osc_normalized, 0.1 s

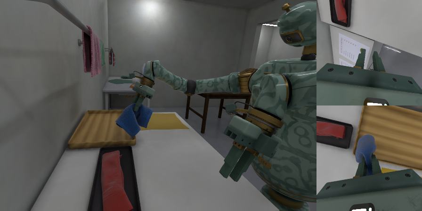R 623 -329 158, 44 9 -90, 42 -90 12, 15. L 447 171 147, 42 1 -91, -91 -1 -42, 22. Base. Camera 694 453 386, -23 -94 -26, -97 22 6

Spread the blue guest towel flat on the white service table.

[-0.095, 0.014, 0.002, 0.018, 0.025, 0.085, 0.75, 0.000, 0.000, 0.000, 0.000, 0.000, 0.000, 0.60, 0.000, 0.000, 0.000]
